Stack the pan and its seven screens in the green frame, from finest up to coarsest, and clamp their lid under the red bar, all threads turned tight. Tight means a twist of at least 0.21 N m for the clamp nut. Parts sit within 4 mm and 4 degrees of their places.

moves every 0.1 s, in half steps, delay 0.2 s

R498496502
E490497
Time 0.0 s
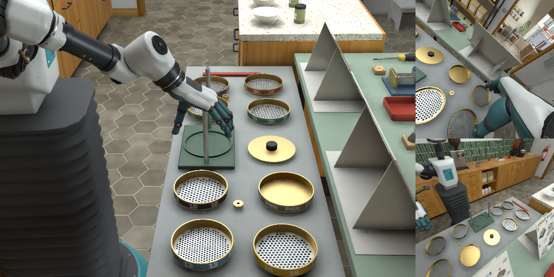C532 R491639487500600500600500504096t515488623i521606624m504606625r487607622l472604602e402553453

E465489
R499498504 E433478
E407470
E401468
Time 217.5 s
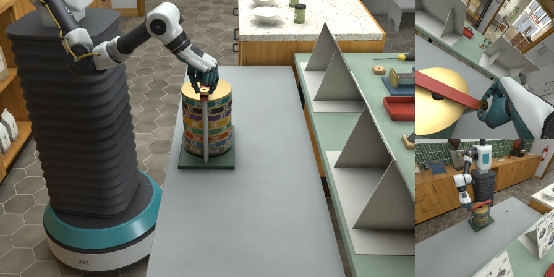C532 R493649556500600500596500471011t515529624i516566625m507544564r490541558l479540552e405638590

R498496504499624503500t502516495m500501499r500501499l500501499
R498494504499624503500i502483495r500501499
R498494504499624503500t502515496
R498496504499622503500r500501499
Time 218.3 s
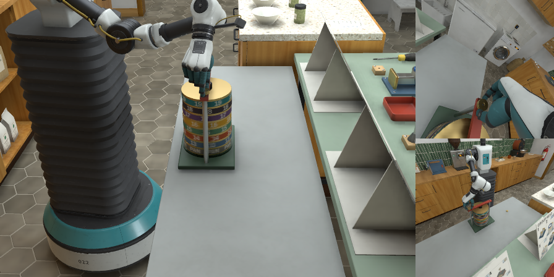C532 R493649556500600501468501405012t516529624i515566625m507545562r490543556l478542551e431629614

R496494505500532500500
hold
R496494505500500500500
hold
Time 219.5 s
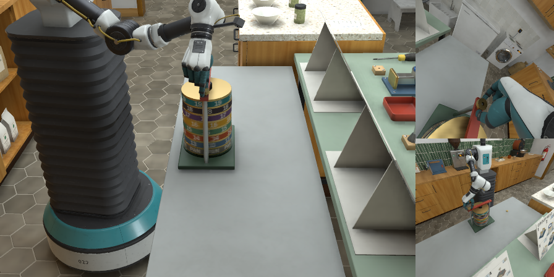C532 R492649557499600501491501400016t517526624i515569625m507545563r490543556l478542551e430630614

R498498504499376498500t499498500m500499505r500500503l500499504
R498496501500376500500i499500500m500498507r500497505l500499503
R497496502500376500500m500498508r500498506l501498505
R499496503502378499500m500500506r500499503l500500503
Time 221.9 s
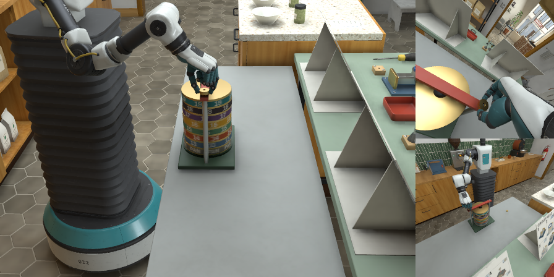C532 R492649557500600500597500477010t515530624i515566625m506544565r491541558l479540553e405637589

R498494504499624503500i503480493m500501499l500501499
R497494502499626503500
R498494504499624503500t501518494i504479493r500502499
R498494504498624504500
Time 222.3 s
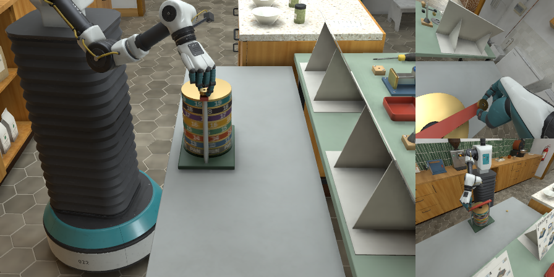C532 R493649556501600501550501413011t516530624i515566625m506545563r490541556l478541551e415641606

R496494505499616503500t500517495i503481494
R496494505499600503500t501520493i503478492
R496494505499586503500
R496494505501558502500t500513496i501486496
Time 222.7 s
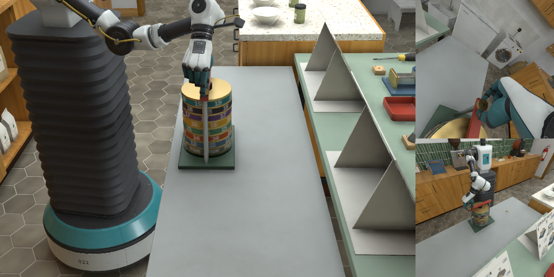C532 R493649556500600501472501404011t516529624i516566625m506545563r490543556l478542551e430630614

R496494505500502500500t500502500i499498500
R496494505500450500500t500498500i499502500
R496496505500416500500t500496500i500504500
R497496502500396500500
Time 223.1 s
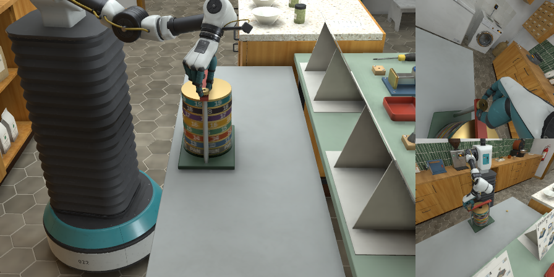C532 R493649556500600500450500413013t516528624i516567625m506545563r490543556l478542551e436619614

R498498501500384500500
R498496501500380500500
R499496503500378500500t500498500m500499505r500499502l500499501
R499496503499378498500i499501500m500499506r500498506l501498505
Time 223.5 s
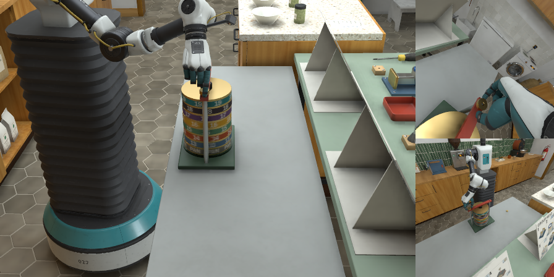C532 R492649557499600500518500402018t516525624i516570625m506545563r490543556l478542551e425635613

R498496504501376497500t499498500m500500506r500498504l500499504
R498496504502376499500m500500506r500497504l500499503
R498496504502376499500m500500505r500498504l501498503
R499496503502378499500m500499503
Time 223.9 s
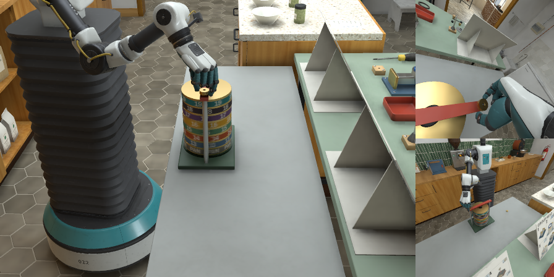C532 R492649557499600499578500438019t516523624i515571625m506544569r490541560l479540555e411641601

R498496501502378499500m500500502l501499502
R498494501502384499500r500501501l500500501
R497494502503392501500t500504500i500495500r500501502l500501502
R498494504503410501500
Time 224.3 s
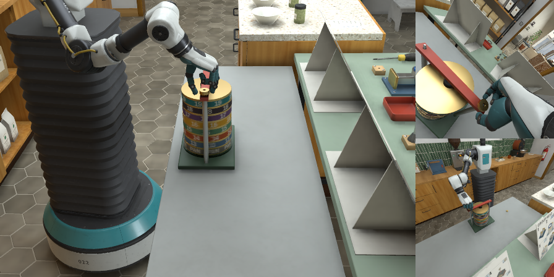C532 R492649557499600498597501525020t515523624i515571625m506543573r490539564l479538558e406633586

R499494505502426499500i500495500
R498496504502436499500t500503501i500496500
R497494502502448499500t500498501i500499500
R498494504500486500500t501512497i502486496m500500499r500500499l500500499
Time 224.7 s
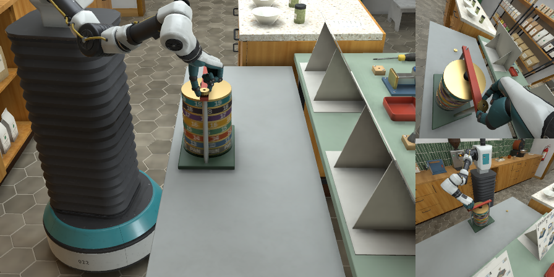C532 R493649557500600499567500574015t515526624i515567626m506543574r490540566l479539560e417620584

R497496502498528501500t502519494i503481494m500500497r500500497l500500497
R495498503498552501500t501516495i502485495l501500497
R495496503500562500500t502517495i502484495m500500497r500500497
R497496502500578500500t503517495i503482494m500500497r500500497l501501497
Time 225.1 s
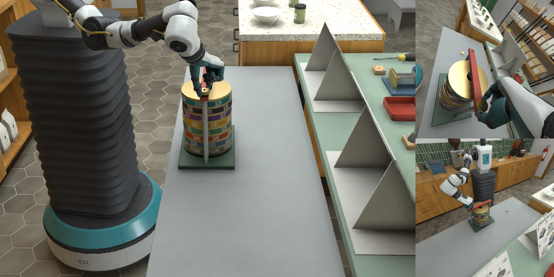C532 R493649556500600500565500576012t515528624i516564625m507544572r490540564l479539558e421615585

R497496502500596500500t504520494i503480493m500500497
R498496504499612498500t504521493i503478492m500500497r500500497l500500498
R498496504499620498500t504520494m500500497r500500497l500500498
R497496502500624500500t504519494i503480493m500500497l500500498
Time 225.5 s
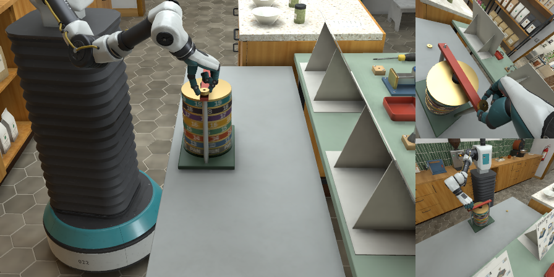C532 R493649557499600500595501532011t514528624i516565625m507544568r490540561l479540555e409629584

R497496499498624501500t504517495i503481494m500500497r500501498l500501498
R496496498498624501500t503515495i503482494
R495496499498626501500t504515496m500501498r499501499l500501499
R492496498497626502500t505514497i502483495r499501499l500501499
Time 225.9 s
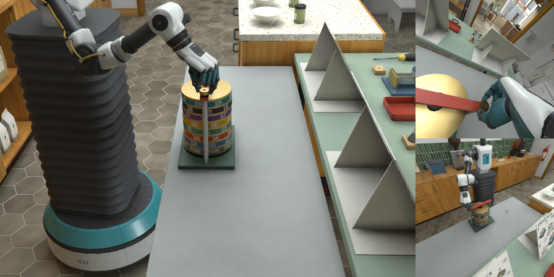C532 R493649557500600501588500453010t514529624i516565625m507544565r491540558l479540552e407640594

R493496500498624504500
R495496503499626503500r500501499
R499496505499624503500t505512497i502485496r500501499
R500496507498612501500t506511497i501488496r500502499
